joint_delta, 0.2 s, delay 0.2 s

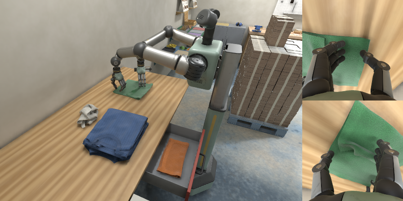R joints 104 14 -116 87 -68 16 36, 560 -65 908, -2 2 -100, -59 81 2, 109, tips 0 -60 148, 23 68 149, 0 67 149, -23 67 149. L joints 102 1 -136 50 -62 39 -36, 677 117 901, -5 0 -100, 100 1 -5, 37, tips 0 28 145, 23 -27 146, 0 -27 147, -23 -27 147. Torso joints 726. Base. Camera -59 1190 1635, 32 -77 -55, -92 -40 3

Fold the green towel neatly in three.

R505483478450508530394495t500498496i500492497m500491498r500492497 L500500500500500500500501t500500500i500500500m500500500r500500500 B500500500
